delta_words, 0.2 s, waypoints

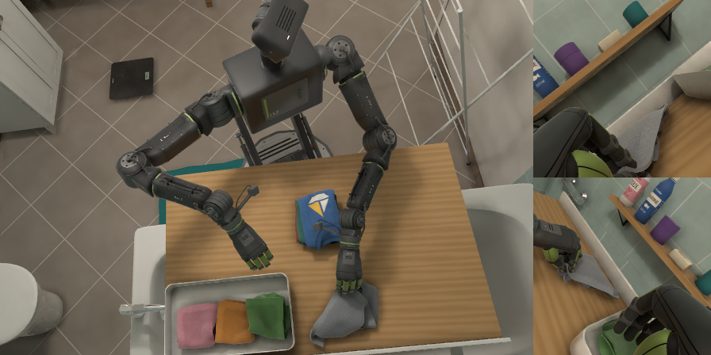R -148 1223 255, 13 98 -16, 62 -20 -76, 31, tips 15 24 124, 21 69 125, 4 70 125, -13 70 122, -27 71 109. L 84 1353 167, -8 82 -56, 10 57 82, 0, tips 16 -38 124, 21 -50 126, 4 -50 126, -12 -47 121, -28 -49 109. Base. Camera 2248, -10 92 38, 99 11 0

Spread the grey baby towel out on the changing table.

R right 0 tipaway 0 open 1t500500500i500500500m500501500r500500500l500500500 Lt505462479i497523488m501511493l500499500 B500500500
